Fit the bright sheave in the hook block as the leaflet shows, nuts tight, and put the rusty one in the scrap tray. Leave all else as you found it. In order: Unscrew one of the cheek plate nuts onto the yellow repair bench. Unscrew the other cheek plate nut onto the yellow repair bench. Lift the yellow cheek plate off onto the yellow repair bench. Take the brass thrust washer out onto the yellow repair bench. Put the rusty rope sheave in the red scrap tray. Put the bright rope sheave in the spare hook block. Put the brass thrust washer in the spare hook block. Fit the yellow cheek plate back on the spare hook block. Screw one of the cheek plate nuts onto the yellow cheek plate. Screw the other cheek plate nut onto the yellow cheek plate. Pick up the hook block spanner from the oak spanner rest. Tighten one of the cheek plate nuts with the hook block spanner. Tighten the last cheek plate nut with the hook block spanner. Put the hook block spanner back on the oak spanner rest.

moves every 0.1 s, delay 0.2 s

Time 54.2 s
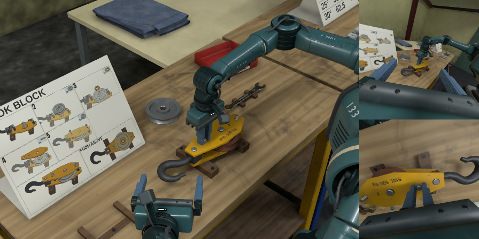C539 R518731506499600500456499410016e576665554 L495683426512507599599493488110e553715358

R502501497501445498500
R502501497501449498500
R502501498501468499500
hold
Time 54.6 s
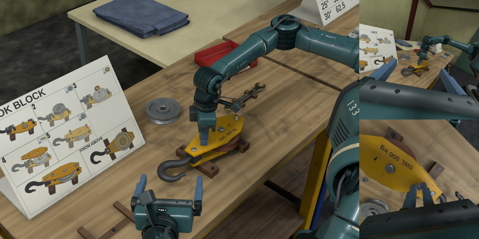C539 R518731505499600500536500407016e576666554 L495683426512507599599493488110e553716358

hold
hold
R502501498500500499512
hold
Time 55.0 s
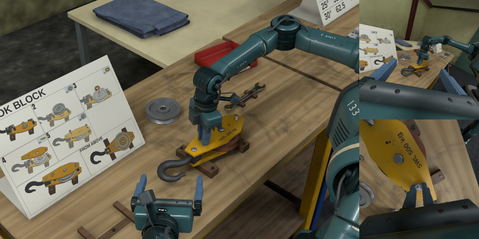C539 R518731505499600500544500410016e576666554 L495683426512507599599493488110e553715358

hold
hold
R500500501500513501500
R500499501500536501500
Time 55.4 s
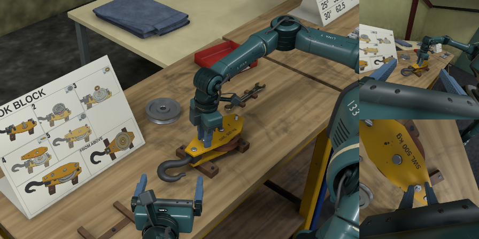C539 R519731505500600500545499411028e576666554 L495683426512507599599493488110e553715358

R499499501500552500500
R499500500499557500500
R500500500499557501500e500497500 Le500501500
R500500500499557501500
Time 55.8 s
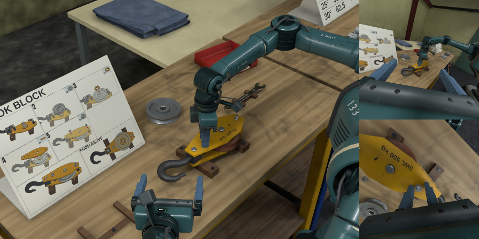C539 R519731505500600500477500403028e576666554 L495683426512507599599493488110e553715358

R500500500499557501500
R500500500499557500500
R500500500499557500500
R500500500499557501500
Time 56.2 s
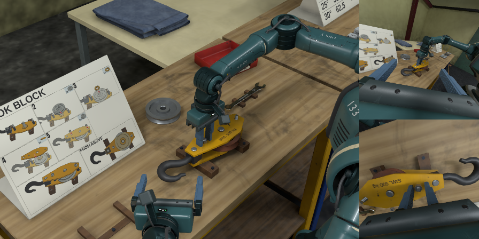C539 R519731505499600500416500445028e576666554 L495683426512507599599493488110e553716359

R500500500499557501500e500497500
R500500500499557500500
R500500500499557500500
R500500501499557501500
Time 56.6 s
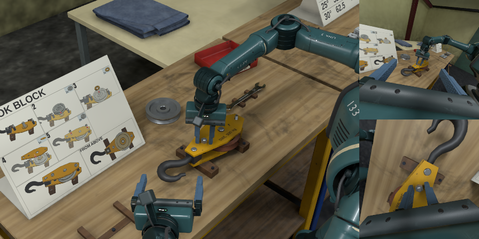C539 R519731505500600500404500529028e576665554 L495683426512507599599493488110e553716359

R500500501499557501500e500496500
R500500500499557500500
R499500500499557500500
R500500500500557500500
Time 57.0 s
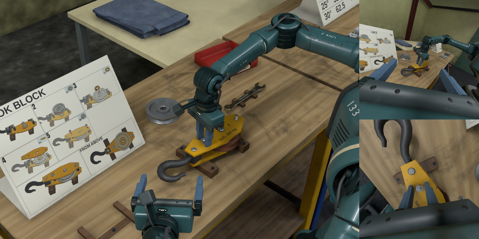C539 R519731505500600500460500592028e576664554 L495683426512507599599493488110e552716358

R500500500500557501500
R500500500499557501500
R500500500499557501500
R500500500499558500500e499495498
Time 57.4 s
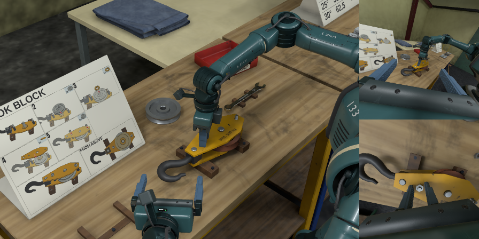C539 R519731505500600500554500584028e576663554 L495683426512507599599493488110e552716358

R500500500499557500500
R499499501499557500500
R500500500499544500472
R500500500500521500500
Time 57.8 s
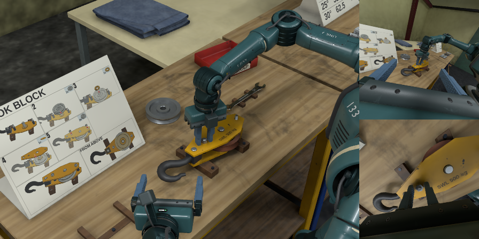C539 R519731505500600500597500523028e576662553 L495683426512507599599493488110e552716358

hold
hold
hold
hold
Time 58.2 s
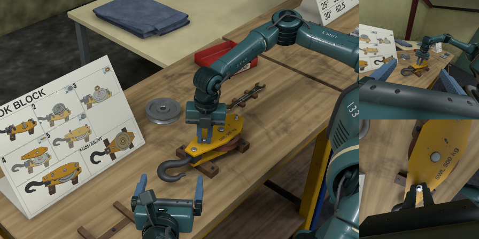C539 R519731505500600500600500493016e576661553 L495683426512507599599493488110e552716358

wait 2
R499500500500475500500
R499500500501451500500
R499500500501442500500
R499500500501441500500
R499500500501441500500
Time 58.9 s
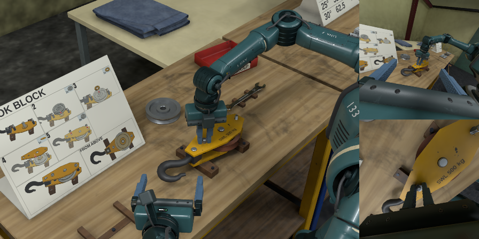C539 R519731505500600500587500549016e576663554 L495683426512507599599493488110e552716358

R499500500501441500500
R499500500501441500500
R499500500501442500500
R499500500502442500500e499499499
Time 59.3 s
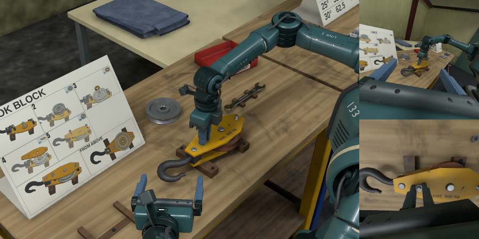C539 R519731506500600499528501596016e577664554 L495683426512507599599493488110e552716358

R499500499502441500500
R499500499501441500500
R499500499501441500500
R499500499501441500500
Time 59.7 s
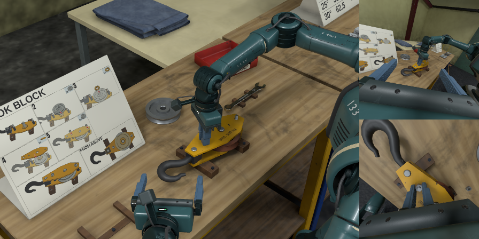C539 R519731506500600500444500583016e576664554 L495683426512507599599493488110e553716359

R499500499501442500500
R499500499501442500500
R500500499501442500500
R500500499501442500500
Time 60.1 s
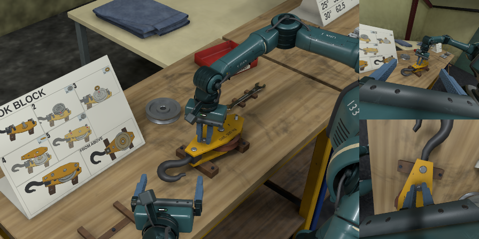C539 R519731506500600499400500498016e576665554 L495683426512507599599493488110e553716359

R500500499501442500500
R500500499501442500500
R500500499501442500500
R500500499501441500500
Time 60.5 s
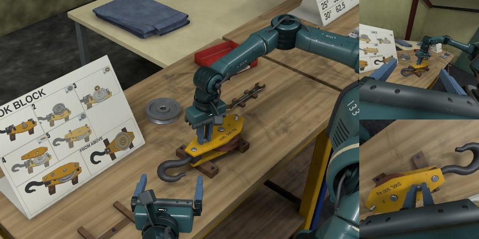C539 R519731506500600499438499422016e577666554 L495683426512507599599493488110e553716359

R500500499502441500500
R500500499502442500500
R500500499502446499500
R500500499501466499500
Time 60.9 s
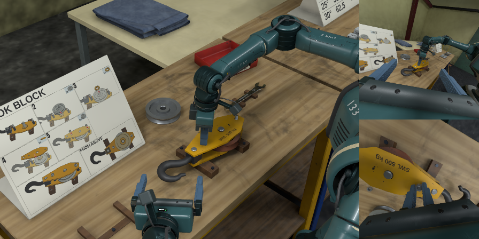C539 R519731506499600499510499401016e577667555 L495683426512507599599493488110e553716359

R500500499501488500500
hold
hold
R500500499500500500512
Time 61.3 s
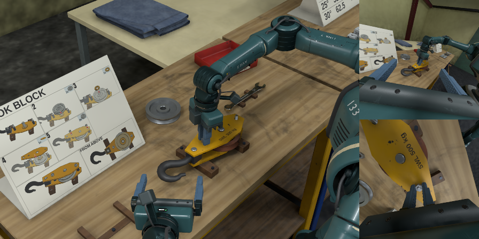C539 R519731506500600500549500413016e577667554 L495683426512507599599493488110e553716359

hold
R500500500
hold
R500500501500514500500
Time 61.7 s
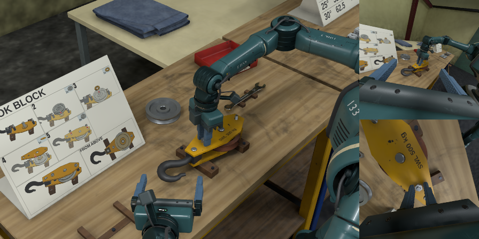C539 R519731505500600499550500413028e576667554 L495683426512507599599493488110e553716358

R500500501500537500500e500495499
R500500500500552500500
R500500500499556501500
R500500500499557501500
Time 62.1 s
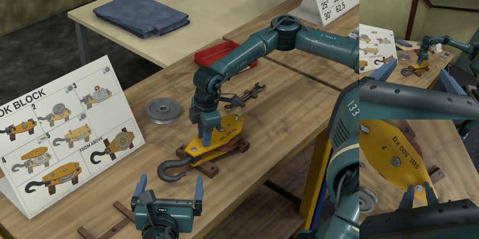C539 R519731506500600500515500401028e576666554 L495683426512507599599493488110e552716358

R500500500499557500500
R500500500499557500500
R500500500499557501500
R500500500499557501500
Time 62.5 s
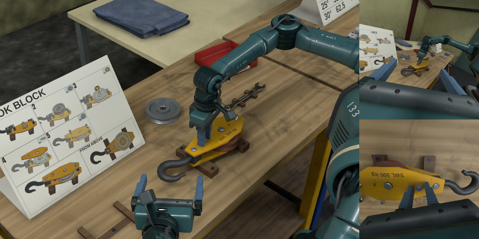C539 R519731505500600500426500432028e576666554 L495683426512507599599493488110e552716358

R500500500499557500500
R500500500499557500500e499497499
R500500500500557501500
R500500500500557501500
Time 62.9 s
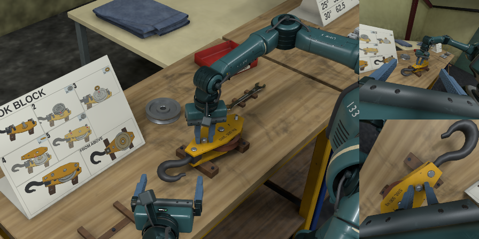C539 R519731505500600500400500502028e576665554 L495683426512507599599493488110e553716358

R500501500499557500500
R500500500499557501500
R500500500499558501500e501494500
R500499501499557501500
